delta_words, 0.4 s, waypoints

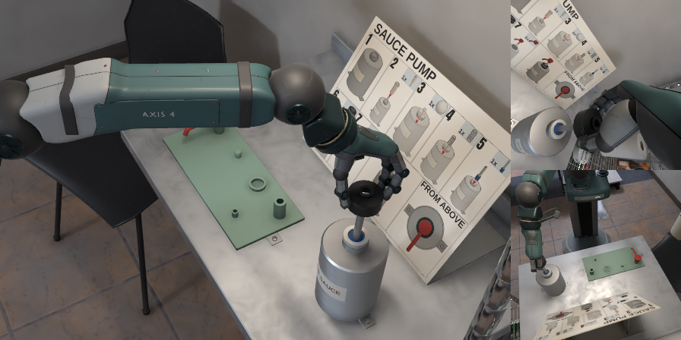R 170 800 674, 8 97 -21, 93 0 36, 46, tips 15 11 124, 23 73 125, 6 73 125. Camera 1075, 0 74 67, 100 0 0

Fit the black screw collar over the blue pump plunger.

R down 40 tipaway 0 close 15t502526496i499487498m501488497
